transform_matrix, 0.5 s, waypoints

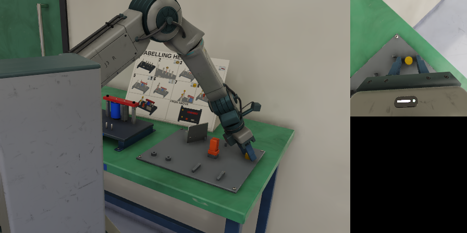R 5 -680 17, -17 -51 -84, -95 32 0, 40. Base. Camera -563 118 497, 72 -60 -36, -62 -78 5
matrix: -0.273 -0.947 -0.169 0.005 -0.799 0.321 -0.508 -0.680 0.535 -0.003 -0.845 0.017; gripper: 0.040
base: 0.000 0.000 0.000

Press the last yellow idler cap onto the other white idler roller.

matrix: -0.267 -0.950 -0.165 0.006 -0.802 0.313 -0.509 -0.679 0.535 -0.004 -0.845 0.028; gripper: 0.000
